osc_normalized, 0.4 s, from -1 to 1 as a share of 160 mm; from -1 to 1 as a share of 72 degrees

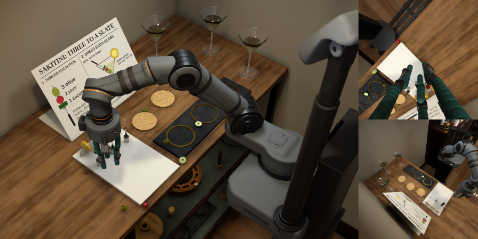R 491 329 172, 0 -1 -100, 0 100 -1, 33. Camera -268 945 1369, 42 -54 -73, -78 -62 1

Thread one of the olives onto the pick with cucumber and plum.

[-0.332, 0.134, -0.487, 0.000, 0.000, 0.000, 0.48]
